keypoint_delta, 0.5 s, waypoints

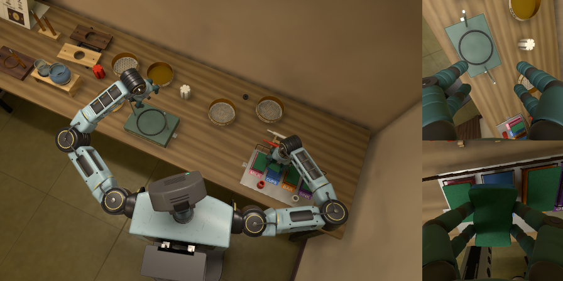R 358 1383 459, -1 100 0, 85 1 -53, 45, tips 18 -30 131, 19 32 131, -19 32 131, -19 -31 131. L -225 1161 668, 4 96 29, 70 -23 67, 63, tips 19 39 131, 19 -40 131, -19 -40 131, -19 40 131. Base. Camera 2283, 4 93 38, 100 -4 0

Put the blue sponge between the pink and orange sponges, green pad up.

R517545494512500486492499514t500503499i500495500m500496499r500504499 L500500500500500500500500500i500500500m500500500 B500500500
